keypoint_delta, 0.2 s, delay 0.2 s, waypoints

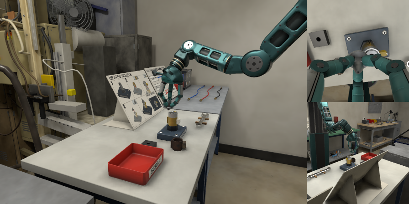R 71 208 834, -9 100 4, 89 6 45, 13, tips 0 -15 152, 14 8 152, -11 7 152. Base. Camera 369, 0 24 97, 100 0 0

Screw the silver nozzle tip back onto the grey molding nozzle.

R510501526530502501508498486t500512493i485489491m515491490 B500500500
